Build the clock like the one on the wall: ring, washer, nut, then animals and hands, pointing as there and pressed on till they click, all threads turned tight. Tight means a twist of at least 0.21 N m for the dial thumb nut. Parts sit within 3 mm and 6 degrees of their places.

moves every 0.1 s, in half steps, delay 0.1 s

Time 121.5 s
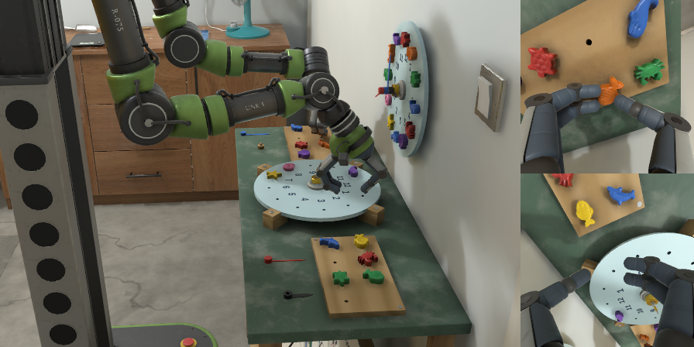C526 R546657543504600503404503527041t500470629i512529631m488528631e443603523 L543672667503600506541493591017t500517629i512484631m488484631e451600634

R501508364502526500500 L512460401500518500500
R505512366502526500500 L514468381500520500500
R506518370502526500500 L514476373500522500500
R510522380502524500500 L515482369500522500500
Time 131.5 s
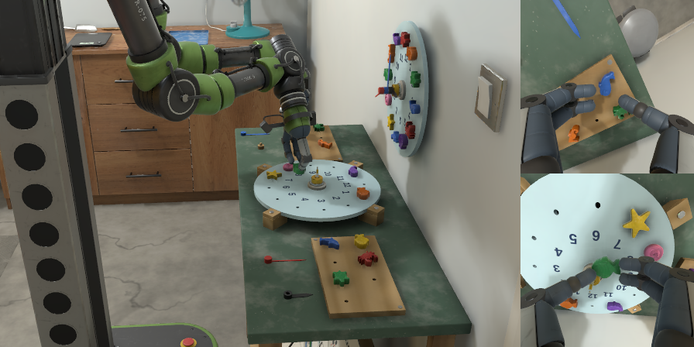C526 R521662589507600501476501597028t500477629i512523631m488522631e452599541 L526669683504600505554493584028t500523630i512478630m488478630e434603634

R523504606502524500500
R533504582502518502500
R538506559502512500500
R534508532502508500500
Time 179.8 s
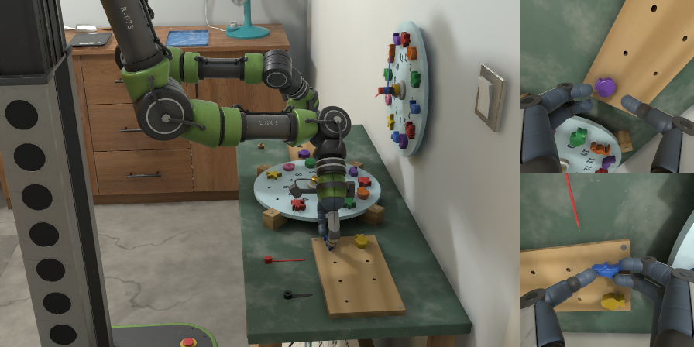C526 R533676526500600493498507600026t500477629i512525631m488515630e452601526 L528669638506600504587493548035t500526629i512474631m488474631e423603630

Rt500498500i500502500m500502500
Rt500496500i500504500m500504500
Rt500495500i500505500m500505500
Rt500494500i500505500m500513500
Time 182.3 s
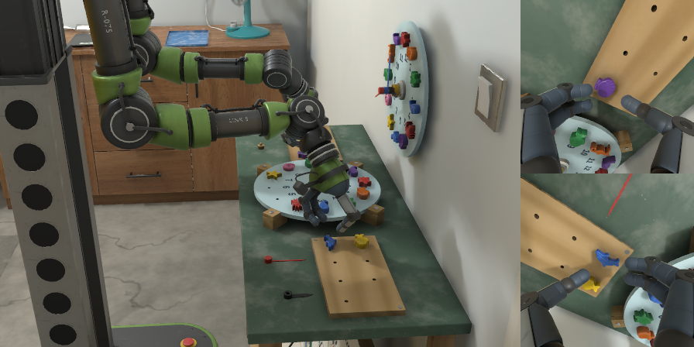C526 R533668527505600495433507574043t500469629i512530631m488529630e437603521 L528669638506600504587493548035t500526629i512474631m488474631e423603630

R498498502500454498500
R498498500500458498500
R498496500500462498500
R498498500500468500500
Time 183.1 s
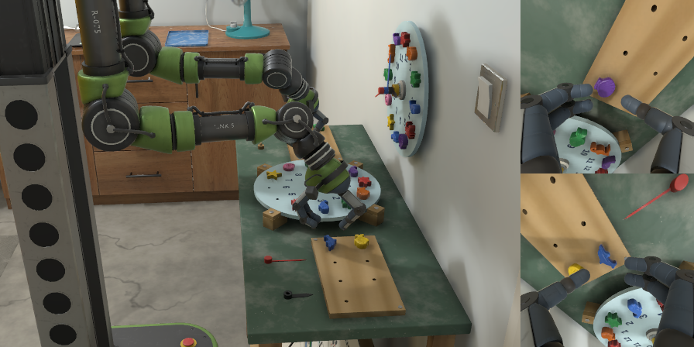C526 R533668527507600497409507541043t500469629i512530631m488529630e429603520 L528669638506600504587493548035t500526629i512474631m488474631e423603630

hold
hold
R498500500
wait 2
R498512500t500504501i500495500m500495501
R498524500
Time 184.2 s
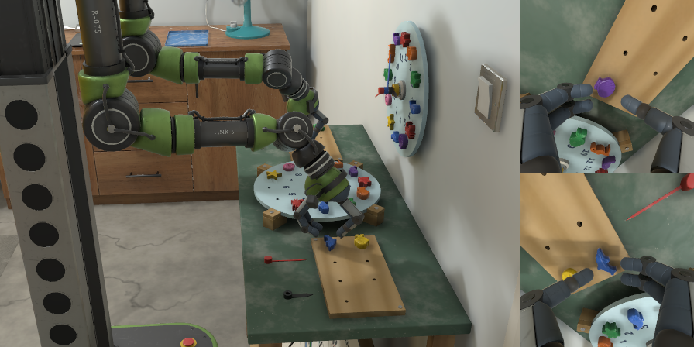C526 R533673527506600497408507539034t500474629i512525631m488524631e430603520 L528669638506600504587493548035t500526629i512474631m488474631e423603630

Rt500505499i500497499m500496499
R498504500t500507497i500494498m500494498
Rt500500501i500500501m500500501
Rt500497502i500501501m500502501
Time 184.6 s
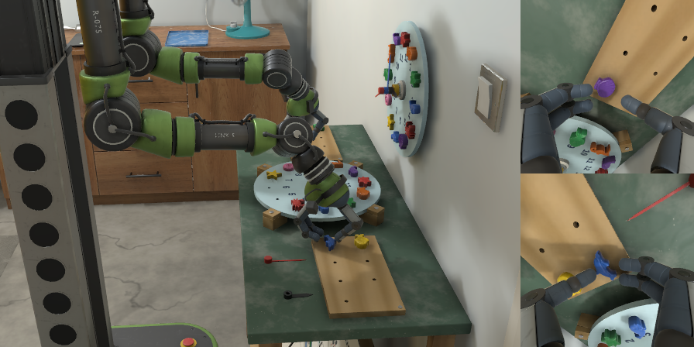C526 R533676527506600497408507539023t500480627i512521629m488520629e430603520 L528669638506600504587493548035t500526629i512474631m488474631e423603630

hold
Rt500503500i500496500m500496500
Rt500505500
Rt500505500i500495500m500495500
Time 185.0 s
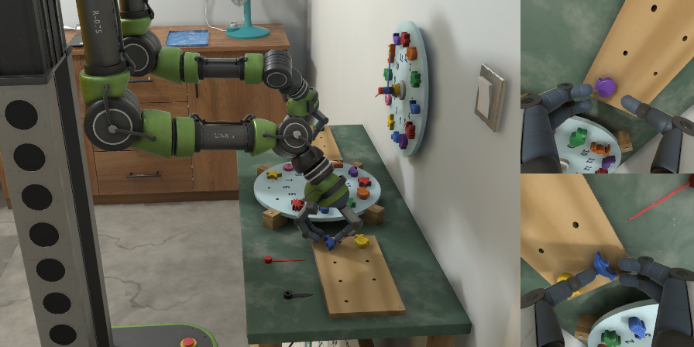C526 R533676527506600497408507539027t500477629i512521630m488521630e430603520 L528669638506600504587493548035t500526629i512474631m488474631e423603630

Rt500502500i500495500m500495500
Rt500499500i500495500m500500501
Ri500495500m500501500
Ri500495500
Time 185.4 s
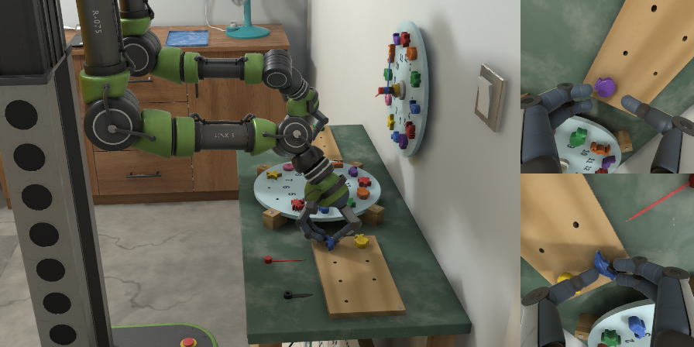C526 R533676527506600497408507539019t500480629i512515630m488518631e430603520 L528669638506600504587493548035t500526629i512474631m488474631e423603630

Ri500495500
Ri500495500
Ri500495500
Ri500495500
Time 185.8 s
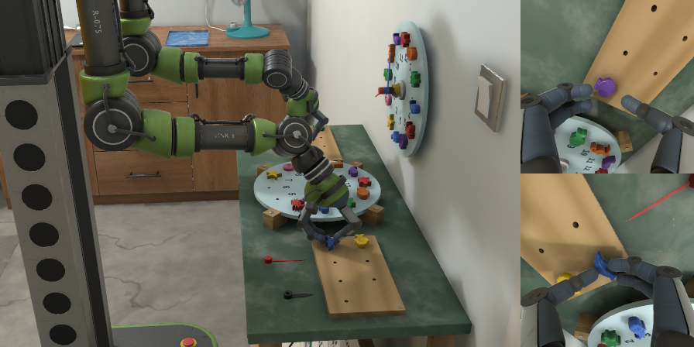C526 R533676527506600497408507539017t500480629i512509630m488519631e430603520 L528669638506600504587493548035t500526629i512474631m488474631e423603630

Rt500501499i500500499m500498499
Rt500505498i500498498m500496498
hold
Rt500505498i500497498m500496498
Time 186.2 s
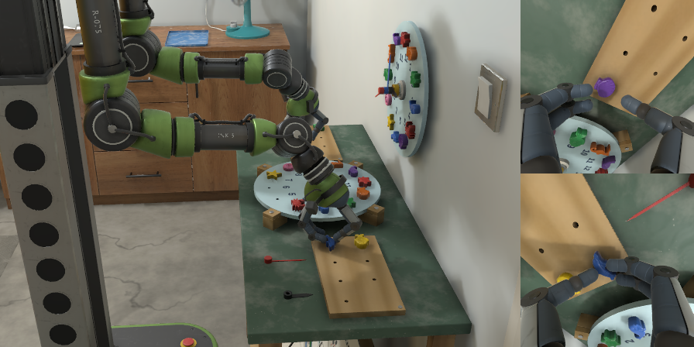C526 R533676527506600497408507539015t500481628i512507630m488517630e430603520 L528669638506600504587493548035t500526629i512474631m488474631e423603630

R500498500
Rt500506497i500496498m500495498
R498496500
R498492500t500507497i500495498
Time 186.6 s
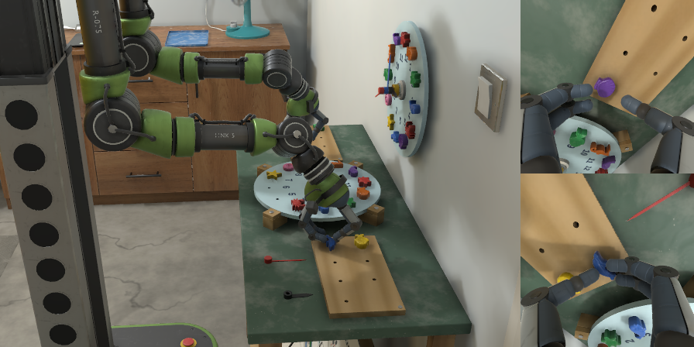C526 R533676527506600497408507539014t500481628i512507630m488517630e430603520 L528669638506600504587493548035t500526629i512474631m488474631e423603630

R498484500
R496474502t500508496i500495497m500494497
R491460513
R482452529
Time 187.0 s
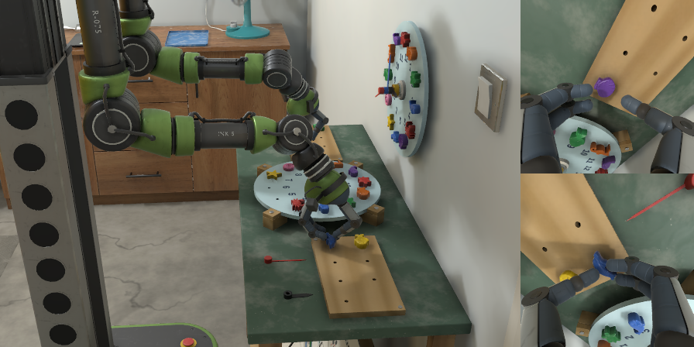C526 R533674527506600497408507539014t500481629i512508630m488517630e430603520 L528669638506600504587493548035t500526629i512474631m488474631e423603630

R466450556500498500500
R453456577500496500500
R442464596
R437474604500496500500
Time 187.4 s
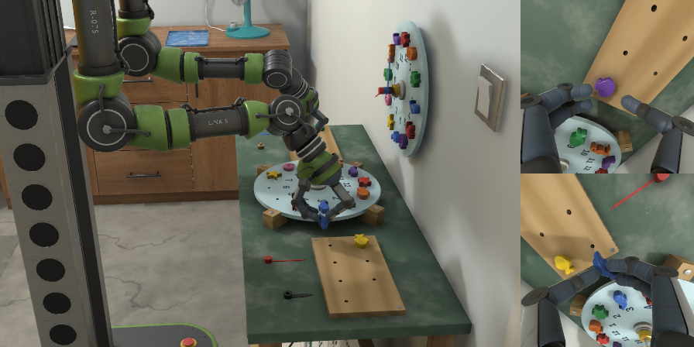C526 R528666535507600497408507538014t500481629i512508630m488517630e426603518 L528669638506600504587493548035t500526629i512474631m488474631e423603630

R435480610502494500500
R435486610
R435492610502494502500
R435496608
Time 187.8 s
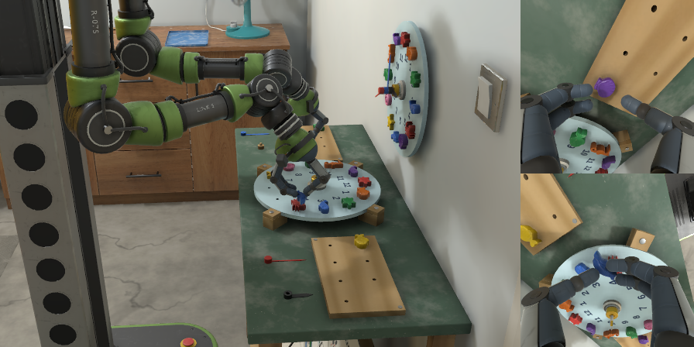C526 R518662554507600497407508536014t500481629i512508630m488517630e424603516 L528669638506600504587493548035t500526629i512474631m488474631e423603630

R439500600500496502500
R446502589500496500500
R455504575
R462508562502498500500
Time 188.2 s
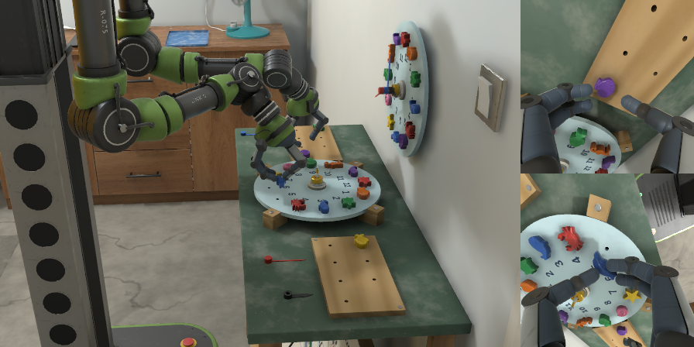C526 R507662572507600497406508533014t500481629i512508630m488517630e428603516 L528669638506600504587493548035t500526629i512474631m488474631e423603630

R473512542502498502500
R482514527
R491512511
hold
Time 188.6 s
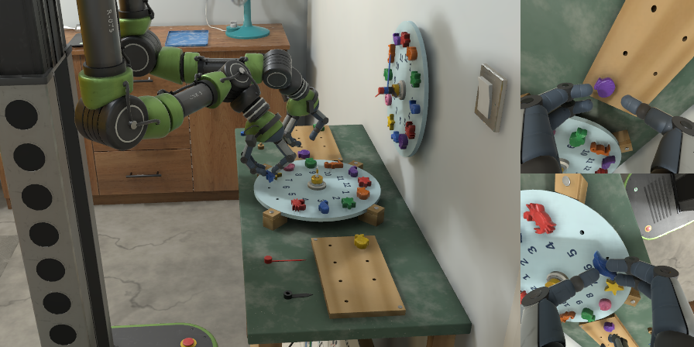C526 R502663580507600497406507532014t500481629i512508630m488517630e430603518 L528669638506600504587493548035t500526629i512474631m488474631e423603630

hold
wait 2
R498498500
R498504500500502500500 L498506498t500499500i500501500m500501500
R500512500500510498500 L498518498500496500500t500496499i500503499m500503499
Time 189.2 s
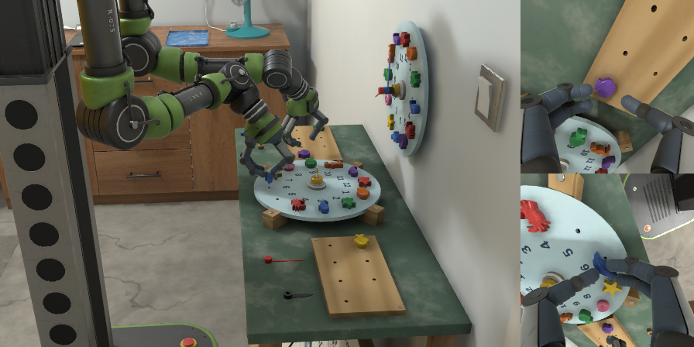C526 R502664581506600498406507532014t500481629i512508630m488517630e430603519 L528669638506600504587493548035t500526629i512474631m488474631e423603630

R500516500500512498500 L498528498t500499500i500501500m500501500
R500514502 L498530498500496498500t500496499i500504499m500504499
R498512502 L498526498t500501501i500501500m500500501
R498512500 L498522498500498500500
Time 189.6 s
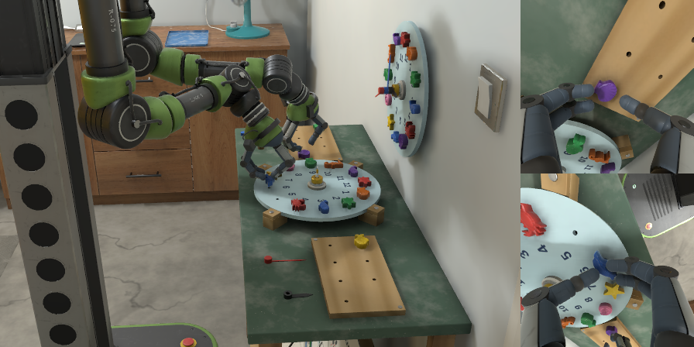C526 R502667581507600497407508537014t500481629i512508630m488517630e431603520 L528673637506600504587493550031t500524629i512476630m488477630e424603630

R498510498 L498514498
R498508498
R498506500
L498500500
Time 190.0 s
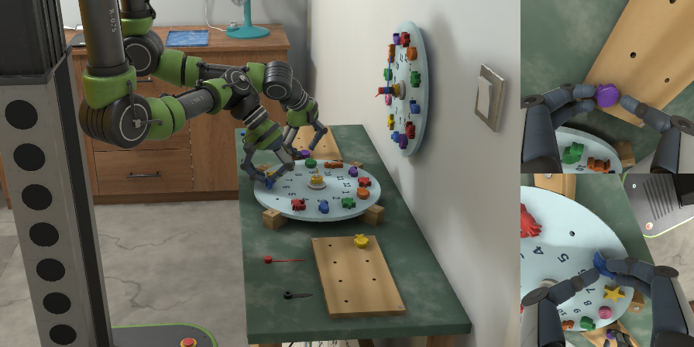C526 R502669581507600497408507537014t500481629i512508630m488517630e431603520 L528676637506600504586493550031t500525629i512477630m488476631e425603630

R498500500
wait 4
R498500498
hold
hold
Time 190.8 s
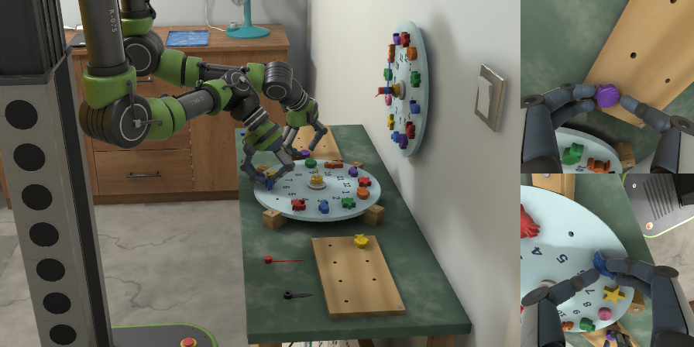C526 R502669581507600497408507537014t500481629i512508630m488517630e431603520 L528676637506600504586493550031t500525629i512477630m488476631e425603630

R498506498
R498512498
R498518498500502500500
R498526498
R498532498
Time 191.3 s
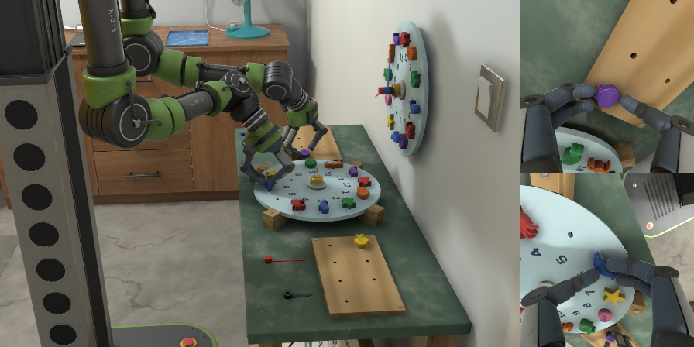C526 R502670581507600497408508538014t500481628i512508630m488518630e431603520 L527676637506600504586493550031t500525629i512477630m488476631e425603630

R498538498500500502500
hold
hold
R496520498
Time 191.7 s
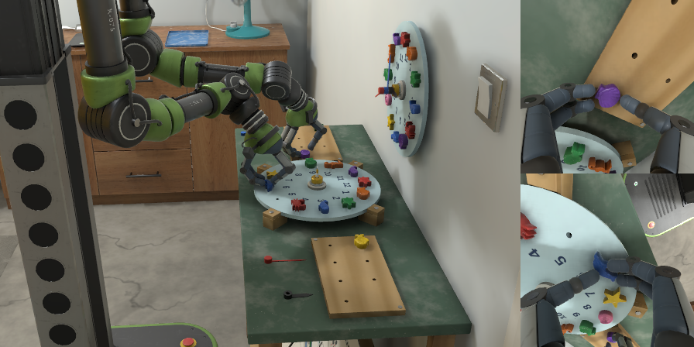C526 R502671581509600498408509538015t500482625i512509629m488519629e432603521 L527676637506600504586493550031t500525629i512477630m488476631e425603630

R496508498
R496498498
R496492498
R496492498
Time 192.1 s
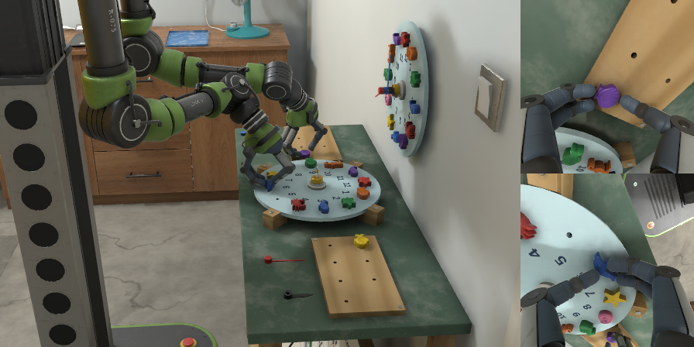C526 R502671581508600497408508538015t500482626i512509630m488518630e432603520 L528676637506600504586493550031t500525629i512477630m488476631e425603630

R496492500
hold
R498494500
hold
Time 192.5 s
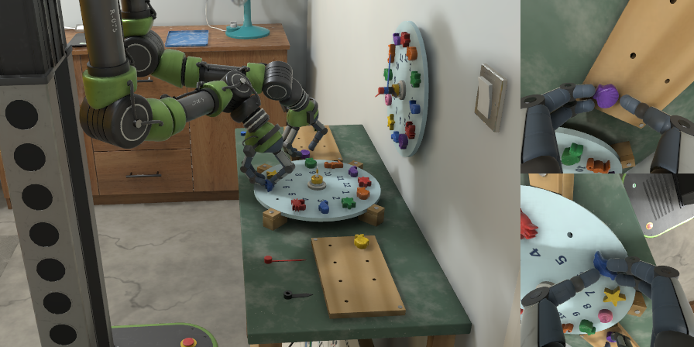C526 R502670581507600497408507538014t500482628i512508630m488518630e431603520 L528676637506600504586493550031t500525629i512477630m488476631e425603630

hold
R498498498t500504498i500497498m500497498 Lt500495500i500504501m500506500
Rt500499500i500499500m500499500
Rt500498500i500502500m500502500 Lt500495500i500505500m500506499
R498496498t500497500i500503500m500503500 Lt500495500i500505500
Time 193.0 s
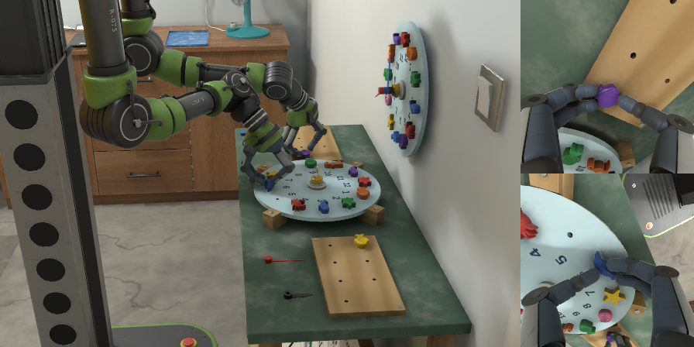C526 R502670581507600497408507538015t500482628i512508631m488518631e431603520 L528676637506600504586493550024t500521630i512480631m488480631e425603630

R498486496t500496500i500506500m500505500 Lt500495500i500505500m500501499
R499472488500504500500t500496501i500513500 Lt500495500i500501500
R502468462500510500500i500512500 Lt500497498i500503498m500503498
R505472430500520500500 Lt500495496i500506496m500506497
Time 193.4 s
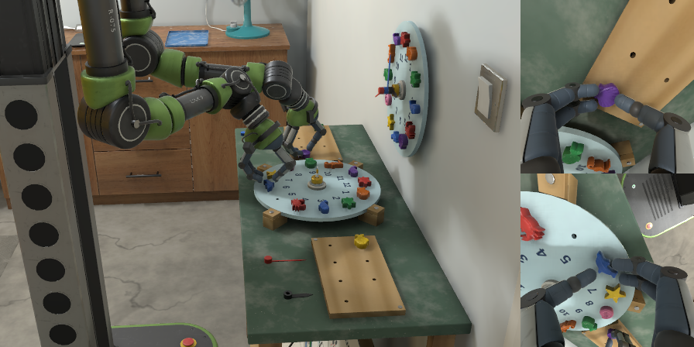C526 R502667580507600497408507539026t500477629i512517631m488522631e431603520 L528676637506600504586493550020t500518630i512481632m488480631e425603630

R507480398500526500500 Lt500492494i500509495m500509496
R508486378500532500500 Lt500492495i500508496m500508497
R509490368500536500500 L498498500
R511494366498536500500
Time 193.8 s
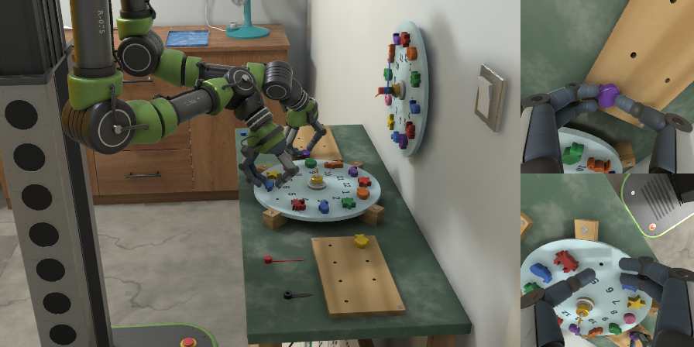C526 R504663563506600497415507553029t500476629i512523631m488523631e425603514 L528676637506600504586493550021t500519629i512481631m488481631e425603630

R511496364498536500500 L498496500
R511498364498536500500 L498494500
R509500364498538498500 L498484500
R511504364498538498500 L498474498
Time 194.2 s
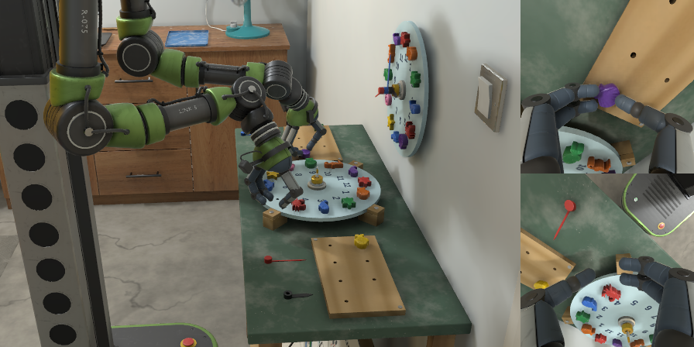C526 R506663539504600496429506570030t500476629i512523631m488523631e417602511 L528675637506600504586493550021t500519629i512481631m488481631e425603630

R511506364498538498500 L495460484
R511508364498536500500 L488454465
R511512364498536500500 L480452437
R511516368498536500500 L474458412
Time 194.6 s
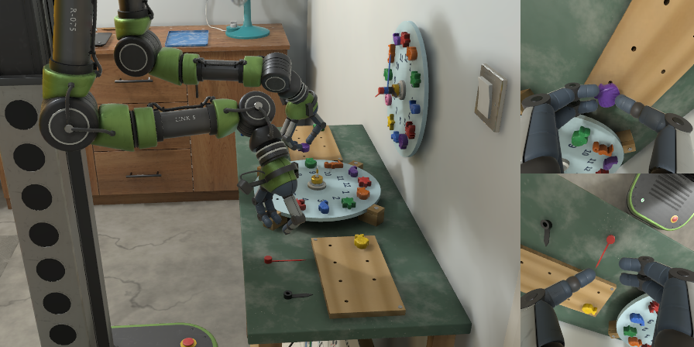C526 R508664513503600495448506585030t500476629i512523631m488523631e412601517 L526668632506600504586493550021t500519629i512481631m488481631e422603630

R510520376498532500500 L469466392
R509522388498530500500 L466474382
R508526408498524500500 L464480377498502500500
R507528428496520498500 L462484375
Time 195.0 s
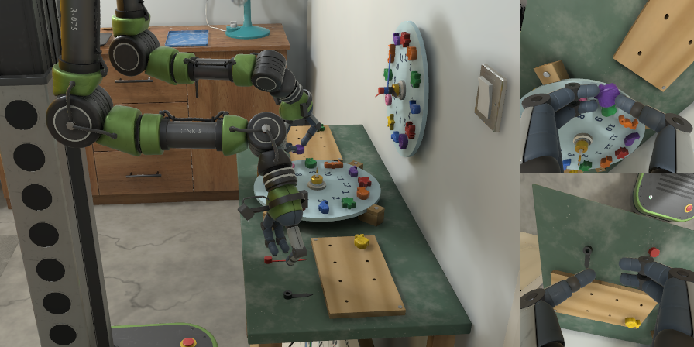C526 R510668493502600495465506594030t500476629i512523631m488523631e417602521 L521663613506600504586493550021t500519629i512481631m488481631e421603631

R503528454496512500500 L462488375
R502526474498506500500 L464492375
R501518490 L464496379
R498510496 L464498381
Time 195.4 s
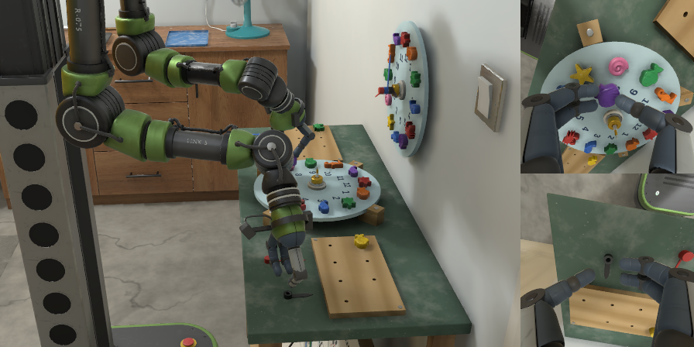C526 R510672487502600494470507595030t500476629i512523631m488523631e420603522 L515661594506600504586493550021t500519629i512481631m488481631e424603631

L467500390500502500500
L470502400
L473506418
L478508432
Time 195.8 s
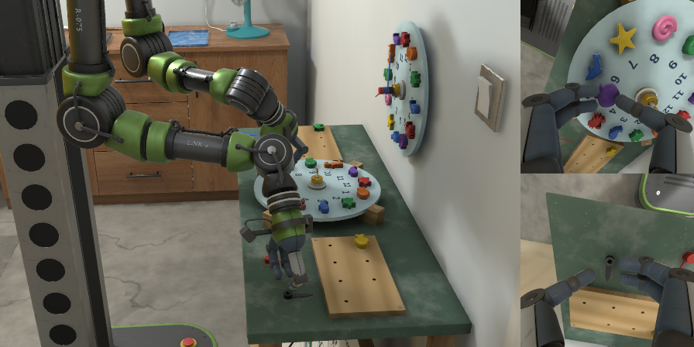C526 R510673487502600494470507595030t500476629i512523631m488523631e420603522 L509662573507600504587492549021t500519629i512481631m488481631e430603624

L485510453
L490512471
L495510488
hold
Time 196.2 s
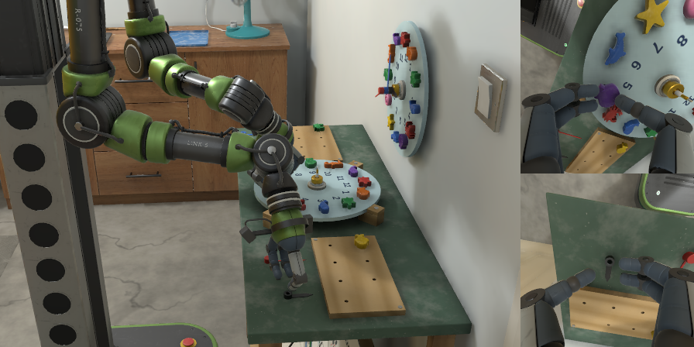C526 R510673487502600494470507595030t500476629i512523631m488523631e420603522 L508664566507600504587492549021t500519629i512481631m488481631e432603621

hold
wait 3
R500498502
R500498504
hold
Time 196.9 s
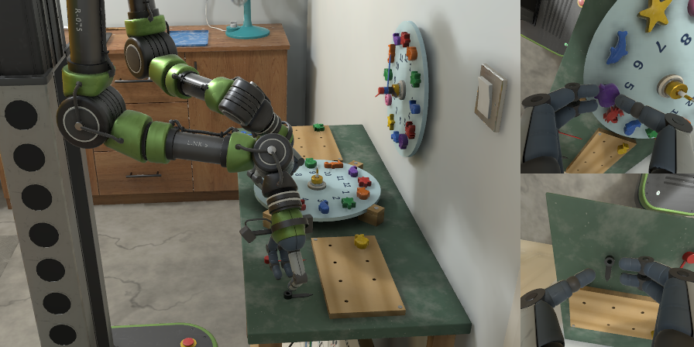C526 R510673487502600494470507595030t500476629i512523631m488523631e420603522 L508664566506600504587493549021t500519629i512481631m488481631e432603621

hold
hold
R498510502500502498500 L496508500500504500500
R498522504t500502499i500498499m500498499 L494518500
R498530504t500502500i500498500m500498500 L494520500500504500500
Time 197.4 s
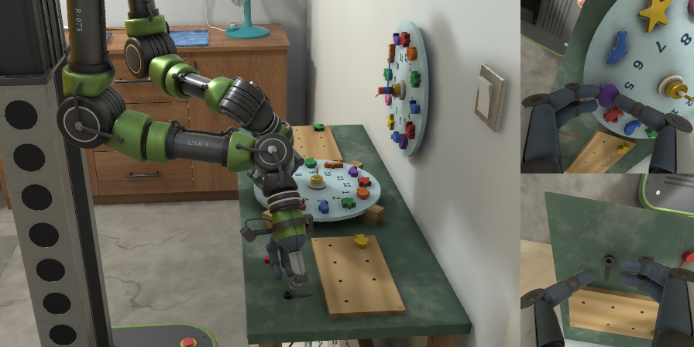C526 R510674487502600494470507595030t500476629i512523631m488523631e420603522 L508664566506600504587493549021t500519629i512481631m488481631e432603621

R498528504t500503499i500498499m500498499 L496514500
R498524502t500506498i500496499m500496499 L498510500498502500500
R498516502t500500501i500500501m500500501 L498510500
Ri500501501m500501501 L498508502
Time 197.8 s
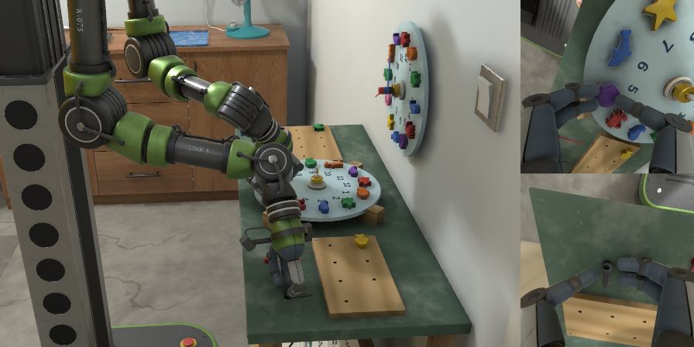C526 R510679487502600494471507595023t500480628i512520630m488520630e421603522 L507667566506600504588493547021t500519629i512481631m488481631e432603621

R500502502 L498506502t500492496i500509495
L498504502
Rt500499500
hold
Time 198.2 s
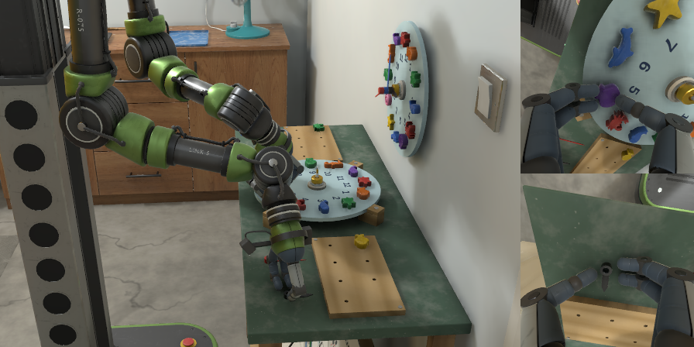C526 R510680488503600494471507595026t500479630i512521631m488521631e422603522 L507669566506600503588493547021t500519629i512482631m488481631e432603621

Li500508496m500506498
hold
hold
L498504502
L498512502500502500500
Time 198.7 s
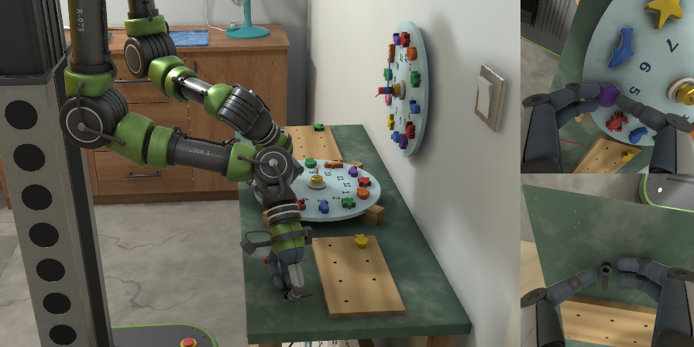C526 R510680488503600494471507595026t500478630i512521631m488521631e422603522 L507669566506600503588493547021t500519629i512482630m488481631e432603621

L498518502
R498500500 L498524500
L498532500
L498536502i500507498m500507498
